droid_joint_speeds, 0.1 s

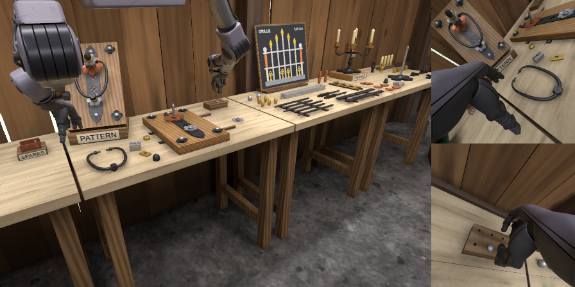R joints 5 32 67 33 -35 2, 483 -560 911, 6 0 -100, 97 -25 6, 15, tips 15 25 108, 23 67 110, 5 44 75, -11 40 66, -27 37 60. L joints -55 1 137 22 -51 -37, 160 220 974, 0 0 -100, -88 48 0, 96, tips 15 12 123, 26 -105 124, 5 -106 125, -16 -106 122, -40 -102 103. Torso joints 663. Base. Camera -822 250 1323, 77 -47 -43, -53 -85 -3

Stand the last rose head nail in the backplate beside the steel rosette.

[0.02, 0.00, -0.02, 0.00, -0.01, -0.01, 0.84, 0.000, 0.000, 0.000, 0.000, 0.000, 0.000, 0.000, 0.000, 0.000, 0.000, 0.000, 0.000, 0.000, 0.000, 0.000, 0.01, 0.00, 0.00, 0.00, -0.01, 0.00, 0.00, 0.000, 0.000, 0.000, 0.000, 0.000, 0.000, 0.000, 0.000, 0.000, 0.000, 0.000, 0.000, 0.000, 0.000, 0.000, 0.000, 0.000, 0.000, 0.00]
